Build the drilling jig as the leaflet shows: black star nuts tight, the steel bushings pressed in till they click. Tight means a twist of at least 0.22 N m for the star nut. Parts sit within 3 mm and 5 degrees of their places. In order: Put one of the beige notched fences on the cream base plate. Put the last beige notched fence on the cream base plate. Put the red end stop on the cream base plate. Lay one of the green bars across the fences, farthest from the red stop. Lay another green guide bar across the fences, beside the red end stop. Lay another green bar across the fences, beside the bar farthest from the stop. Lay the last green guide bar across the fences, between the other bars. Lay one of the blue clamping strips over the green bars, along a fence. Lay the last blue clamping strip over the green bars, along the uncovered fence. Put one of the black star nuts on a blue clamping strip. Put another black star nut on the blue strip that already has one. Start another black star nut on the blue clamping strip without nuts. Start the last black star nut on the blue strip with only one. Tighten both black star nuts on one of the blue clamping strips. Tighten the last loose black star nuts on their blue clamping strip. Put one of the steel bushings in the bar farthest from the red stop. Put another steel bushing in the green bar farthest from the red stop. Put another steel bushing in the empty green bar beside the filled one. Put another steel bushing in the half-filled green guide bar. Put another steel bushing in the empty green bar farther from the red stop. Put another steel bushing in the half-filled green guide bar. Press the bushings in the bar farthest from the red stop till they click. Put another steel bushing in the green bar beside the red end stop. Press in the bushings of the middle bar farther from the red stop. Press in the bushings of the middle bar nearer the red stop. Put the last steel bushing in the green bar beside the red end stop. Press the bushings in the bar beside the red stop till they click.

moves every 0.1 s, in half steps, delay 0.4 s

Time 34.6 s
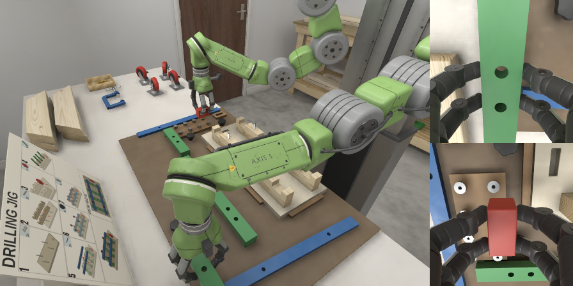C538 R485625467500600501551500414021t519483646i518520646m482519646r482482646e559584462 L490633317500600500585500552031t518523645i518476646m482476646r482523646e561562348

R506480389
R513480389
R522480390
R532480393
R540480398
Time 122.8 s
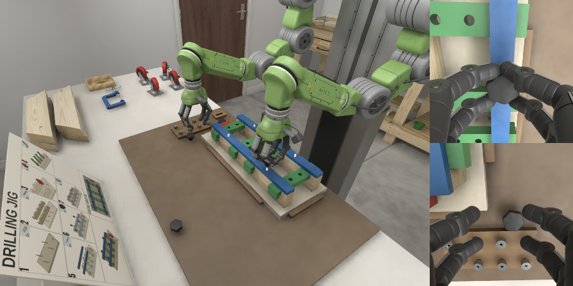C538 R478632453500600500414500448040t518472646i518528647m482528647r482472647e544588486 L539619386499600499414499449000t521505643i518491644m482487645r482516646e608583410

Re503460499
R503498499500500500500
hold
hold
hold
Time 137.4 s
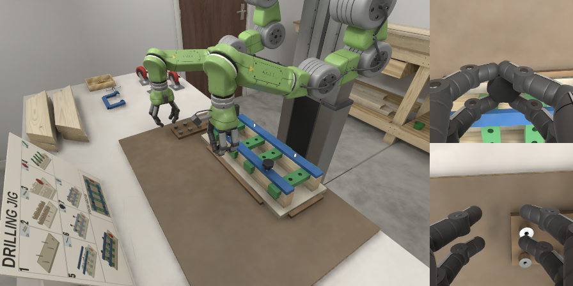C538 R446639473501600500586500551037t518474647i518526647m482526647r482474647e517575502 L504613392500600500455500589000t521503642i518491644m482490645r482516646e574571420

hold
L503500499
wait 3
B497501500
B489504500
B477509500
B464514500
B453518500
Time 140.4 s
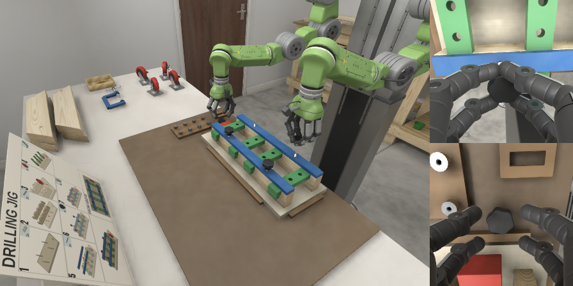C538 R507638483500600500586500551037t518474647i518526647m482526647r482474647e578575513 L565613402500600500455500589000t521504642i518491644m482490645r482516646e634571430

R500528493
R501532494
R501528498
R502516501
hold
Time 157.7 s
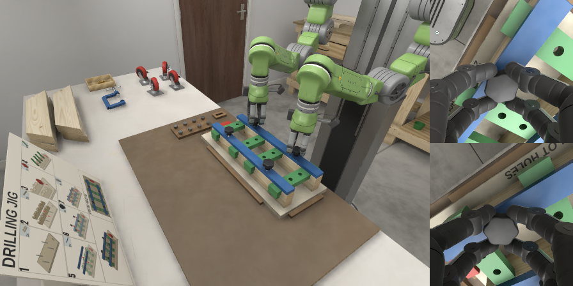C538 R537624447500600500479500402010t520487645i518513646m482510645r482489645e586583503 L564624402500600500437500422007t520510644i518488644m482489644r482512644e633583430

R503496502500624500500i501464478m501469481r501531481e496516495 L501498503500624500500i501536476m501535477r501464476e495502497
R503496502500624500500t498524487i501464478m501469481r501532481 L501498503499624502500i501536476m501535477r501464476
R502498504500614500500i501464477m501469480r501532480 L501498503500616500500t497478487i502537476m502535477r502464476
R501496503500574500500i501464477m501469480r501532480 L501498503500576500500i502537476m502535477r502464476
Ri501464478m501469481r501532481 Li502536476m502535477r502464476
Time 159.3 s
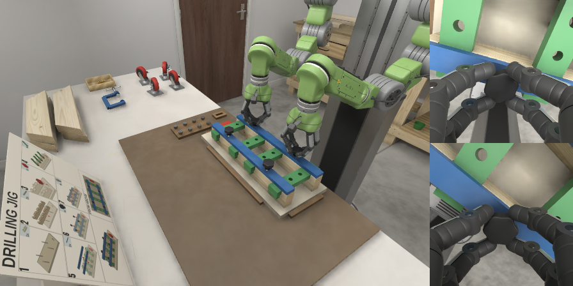C538 R537624447500600500404500527015t520485645i518516646m482512646r482486645e584588501 L564623402500600500426500568012t520513644i518485645m482486646r482513645e631588429

R503500499500388500500t499494501i500506500m500510501r500492501 L502500501500388500500t500503500m500499499r500503500
R502498501500378500500t499498501i500503500m500506501r500496501e505470508 L502498501499378502500t500501500i500499500r500501500e502490501
R501498503500376500500m500502501 L502498501499376502500t500499500
R501498503498376499500 L501498503500376500500i500501500r500499500
R503502502498378499500m500499500 L502502504500376500500m500501500
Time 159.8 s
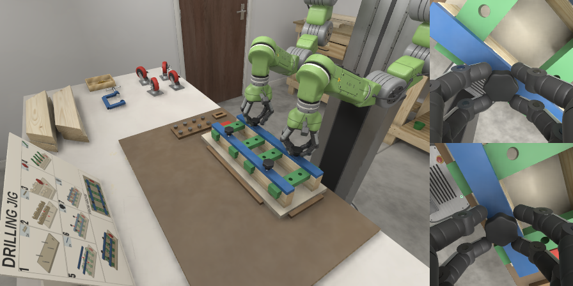C538 R537624447500600500407500464029t519477646i518522646m482521646r482479646e585586502 L564624402500600501400500510019t519517644i518482644m482483644r482517644e632584430

R502498501500376500500 L502498501500376500500t500501500i500500501m500499500r500500501
R502498501500376500500 L502498501500376500500m500499501
R502498501499376502500 L502498501500378500500
R502500501499376502500e502494504 L501498503500378500500e502486501
R502498501500376500500e500502500 L502498501500376500500t500501501i500499500m500499501r500501500e498494499
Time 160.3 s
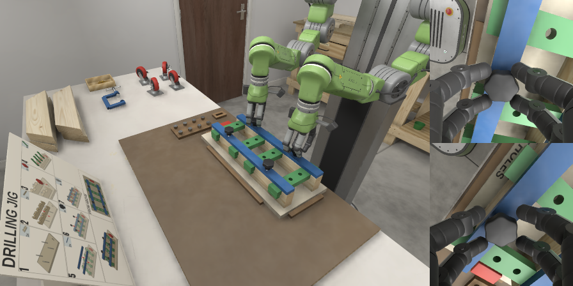C538 R537624447500600500491500400030t518477647i518523646m482523647r482477646e586579503 L564624402500600500448500415019t519517645i518482644m482483644r482517645e634580430

R502498501500378500500e498504496 L502498501500376500500e498498499
R502498501500378500500e498504499 L502500501500376500500e498500499
R501500503500376500500e497502498 L502500501500376500500t500502500i500498500m500499500r500502500e497504498
R501498503500376500500e498502499 L502498501500376500500t500503501i500498501m500498501r500503501e497502498
R502498501499376502500e498502499 L502498501500376500500t499503501i500497501m500497501r500503501e498498499
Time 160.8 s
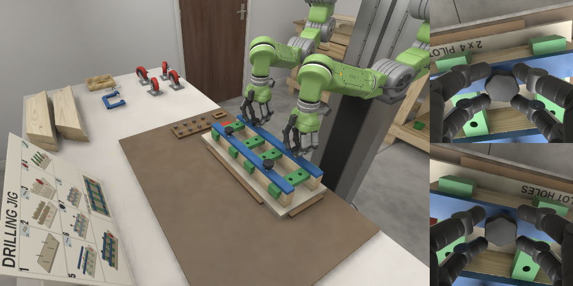C538 R537624447500600500586500448029t518477647i518523646m482523647r482477646e587578504 L564623402500600500553500415021t519518645i518481645m482481646r482518645e634576431

R502498501499376502500 L502498501500376500500i500498501e498500499
R502500501499376502500e502490501 L503500502500376500500e498500499
R502498501500376500500e500498500 L502498501500376500500t500501500r500501500e498498499
R502500501500376500500e497506498 L502500501500378500500e498500499
R502498501499376502500e497506498 L502498501500378500500e498500499
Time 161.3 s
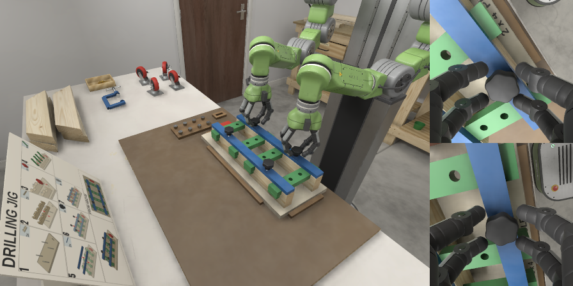C538 R537624447500600500584500554029t518477647i518523646m482523647r482477646e587577504 L564624402500600500599500511027t518521646i518479646m482479647r482521646e634577430

R502498501499376502500e500506500 L502498501500376500500e500498500
R503498502500376500500e500506500 L502498501500374500500e500500500
R502498501500378500500 L502498501499376502500e500504500
R501500503500376500500 L501498503500376500500
R501500503500384500500 L501498503500384500500e500500500
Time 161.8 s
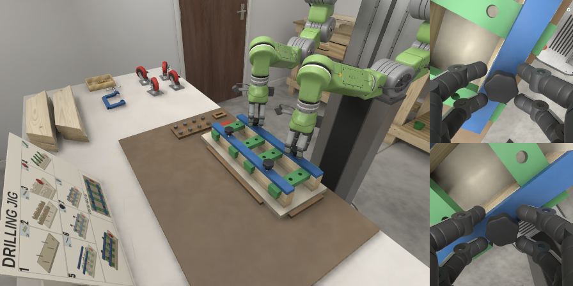C538 R537624447500600500488500599029t518477647i518523646m482523647r482477646e587578504 L564624402501600501534499594028t518522646i518478646m482478647r482522646e634576430

R502500504500426500500 L503500502498426499500
R502498501499470502500 L502498501498472499500
L502498501
hold
R502498501
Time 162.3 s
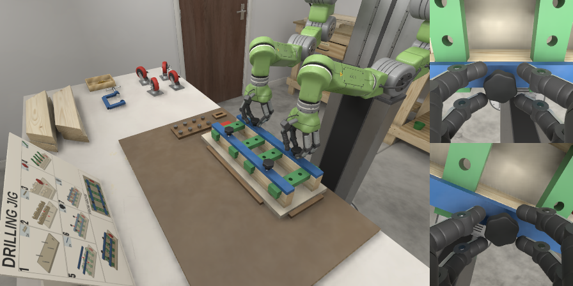C538 R537624447500600500411500546029t518477647i518523646m482523647r482477646e587575504 L564624402500600500441500581028t518522646i518478646m482478647r482522646e634576430

hold
R502498501500502500500t500506500i500495500m500494500r500505500 Lt500495500i500505500m500505500r500495500
R501498503501506498500t500511500i500490500m500489500r500511500 L503500502499504502500t500490500i500510500r500490500
R501500503501510498500t500504499i500494499m500494499r500506499 L503500502499508502500i500506500m500505500
R502500501500512500500t500513494i500480492m500480491r500521491 L502500501500512500500t500496500i500504500m500505500r500496500
R502498501500526500500t500521489i500470484m500470483r500530484 L502500501500528500500t500502500i500499500m500505500r500501500
R502498501500550500500t500521490m500472485 L502500501500550500500t500494498i500508497m500507497r500492497
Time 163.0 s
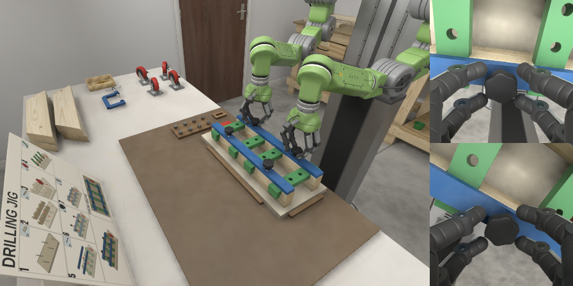C538 R537624447500600500410500545024t518480647i518521646m482520647r482479647e587574504 L564624402500600500440500580024t518520646i518480646m482480647r482520646e635576431

R502496501500578500500r500526487 L503500502502578501500t500485493i500522490m500519491r500477490
R502496501499604502500i500474486m500475487e497506498 L502500501502602501500t500476489i500532483m500528485r500467483e493524496
R502496501499618502500t499519490i500472484m500473485r500527485 L502498501500618500500t499477488i500534481m500529484r500469482
R502496501500624500500t499522488i500468481m500469482r500531482 L502498501500624500500t499476487i500536479m500531482r500468480
R502496501500624500500t499525486i500465478m500466479r500534479e496508495 L500498500500624500500t499476486i500538477m500532480r500467479e495506497
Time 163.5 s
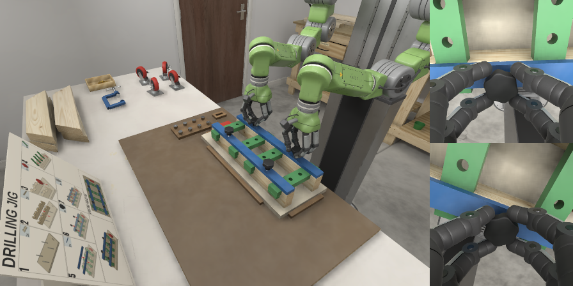C538 R537624447501600500427500568010t519487645i518513645m482512644r482488645e587576504 L565624402500600500465500594015t519515646i518484646m482486646r482514646e634578430

R502496501500624500500t499526485i500463476m500464477r500536477 L501498503500624500500i500536478
R502496501500622500500 L501498503500624500500t498477487i500535479m500530482r500468480e497500498
R502496501500622500500e496510495 L501496503500624500500t498478488i500534480m500529483r500469481e498496499
R502496501500624500500e498498496 L501496503500624500500e498494499
R501496503500626500500 L501498503500624500500
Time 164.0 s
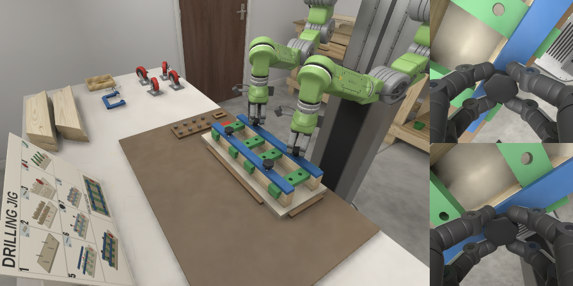C538 R537624447500600500524500597009t519488645i518513645m482511644r482488644e587580504 L565624402500600501565499576010t520511645i518486646m482489645r482511645e633582430

R501496503500624500500 L502498504500624500500i500534481m500528484r500470482e500496500
R501496503500624500500 L502496504500624500500
R501496503500624500500e496506495 L502496504500624500500e498500499
R501496503500624500500e498498496 L502498504500624500500t498479489i501533481m501528484r501470482e498500499
R503496502500624500500e498496499 L502498504500624500500i501534481m501528484r501470482
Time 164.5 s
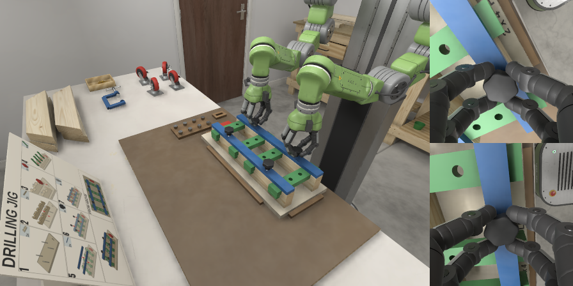C538 R537624447500600500598500521009t519488644i518513644m482511644r482489644e586583503 L565624402500600500597500476010t520511645i518486646m482488645r482510645e633582430

R503496502500624500500e497498498 L504496505500624500500i501533481m501528484r501470483e498500499
R503496502500624500500e497498498 L504496505500626500500i501533481m501528484r501470482e500496500
R503496502500624500500e497496498 L503498502500624500500e500496500
R503496502500624500500e497500498 L505498503499624502500i501533482m501527485r501471483e500500500
R503496502498624499500e498498499 L503498502499624502500
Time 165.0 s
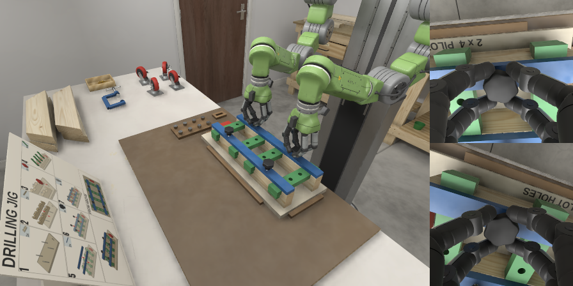C538 R537624447499600500562500422009t519488644i518513644m482511644r482489644e586584503 L564624402500600500521500402010t520512645i518486646m482488645r482511645e633583430

R503496502498624499500e497500498 L503498502500624500500e498502499
R503496502500624500500i501463475m501465477r501535477e497500498 L503496502500624500500t498479489i501532482m501527485r501471483e498494499
R502496501500624500500 L503498502500624500500i501532482m501526485r501471483
R503496502500624500500i501463475m501465478r501535477 L504498500500624500500i501532482m501526485r501472483
R502496501500626500500 L504498500500624500500i501532482m501526486r501471484
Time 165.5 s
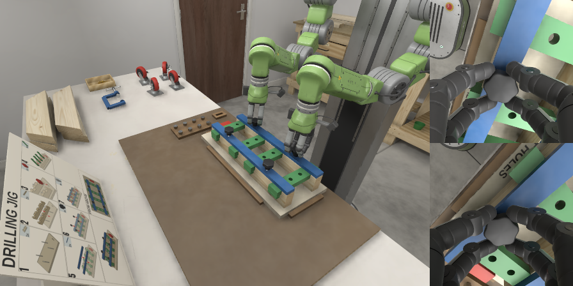C538 R537624447500600500458500409009t519488644i518513645m482511644r482489644e586584503 L564624402500600500421499438010t520512645i518486646m482488645r482511645e633583430

R502496501500624500500 L503498502500624500500i501532482m501526486r501471484
R501496503500596500500t498525485i501463475m501465478r501535477 L502498501500598500500i501532482m502526485r501471483
R501496503500548500500i501463475m501465478r501535477 L502496501500550500500i502532482m502526486r502472484
Ri501463475m501466478r501535477 Li502532482m502526486r502472484
Rt498520489i502469481m502472484r502528483 Li502532482m502526486r502471484
